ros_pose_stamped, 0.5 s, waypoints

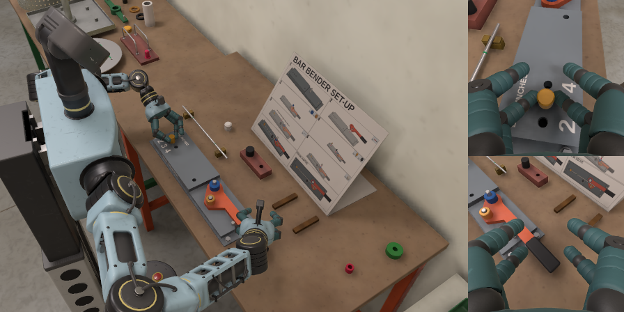R 407 -263 164, 43 70 -57, 85 -53 0, 47, tips 19 -32 131, 19 31 131, -19 30 131, -19 -31 131. L 305 216 68, 25 -78 -57, -95 -31 0, 36, tips 19 26 131, 19 -26 131, -19 -15 130, -19 15 129. Base. Camera 84 -869 1145, 26 63 -73, 93 -38 0
right_pose: {position: {x: 0.4065, y: -0.2630, z: 0.1639}, orientation: {x: -0.774, y: -0.431, z: -0.404, w: 0.227}}
right_gripper: {position: 0.0469}
right_thumb: {thumb_x: 0.0186, thumb_y: -0.0317, thumb_z: 0.1313}
right_index: {index_x: 0.0186, index_y: 0.0313, index_z: 0.1312}
right_middle: {middle_x: -0.0186, middle_y: 0.0302, middle_z: 0.1305}
right_ring: {ring_x: -0.0186, ring_y: -0.0306, ring_z: 0.1306}
left_pose: {position: {x: 0.3054, y: 0.2164, z: 0.0682}, orientation: {x: 0.717, y: -0.521, z: 0.373, w: 0.274}}
left_gripper: {position: 0.0362}
left_thumb: {thumb_x: 0.0185, thumb_y: 0.0264, thumb_z: 0.1314}
left_index: {index_x: 0.0186, index_y: -0.0260, index_z: 0.1312}
left_middle: {middle_x: -0.0186, middle_y: -0.0155, middle_z: 0.1295}
left_ring: {ring_x: -0.0186, ring_y: 0.0153, ring_z: 0.1294}
base: {forward: 0.0000, left: 0.0000, turn_left: 0.000}

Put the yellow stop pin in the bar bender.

right_pose: {position: {x: 0.4066, y: -0.2630, z: 0.1639}, orientation: {x: -0.774, y: -0.431, z: -0.404, w: 0.227}}
right_gripper: {position: 0.0467}
right_thumb: {thumb_x: 0.0186, thumb_y: -0.0315, thumb_z: 0.1313}
right_index: {index_x: 0.0186, index_y: 0.0316, index_z: 0.1311}
right_middle: {middle_x: -0.0186, middle_y: 0.0301, middle_z: 0.1305}
right_ring: {ring_x: -0.0186, ring_y: -0.0305, ring_z: 0.1306}
left_pose: {position: {x: 0.3053, y: 0.2166, z: 0.0630}, orientation: {x: 0.717, y: -0.521, z: 0.373, w: 0.274}}
left_gripper: {position: 0.0375}
left_thumb: {thumb_x: 0.0185, thumb_y: 0.0274, thumb_z: 0.1314}
left_index: {index_x: 0.0186, index_y: -0.0270, index_z: 0.1310}
left_middle: {middle_x: -0.0186, middle_y: -0.0160, middle_z: 0.1295}
left_ring: {ring_x: -0.0186, ring_y: 0.0168, ring_z: 0.1294}
